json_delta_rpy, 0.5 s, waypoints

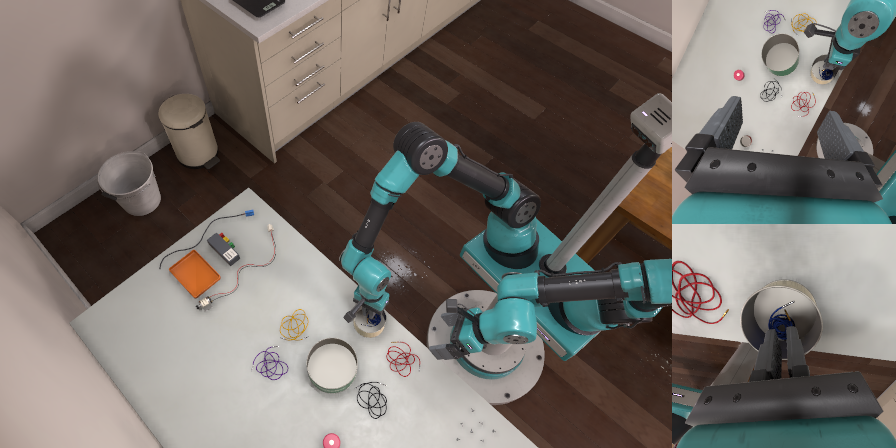R 572 -232 75, 9 14 -99, 38 -92 -10, 11. L 554 -1 364, 48 -48 -73, -85 -45 -27, 94. Camera 991 149 1525, -31 -41 -86, -80 60 0

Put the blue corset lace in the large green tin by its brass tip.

{"right": {"position": {"x": 20.4, "y": 11.8, "z": -11.6}, "rotation": {"roll": -2.8, "pitch": 1.7, "yaw": 10.4}}}
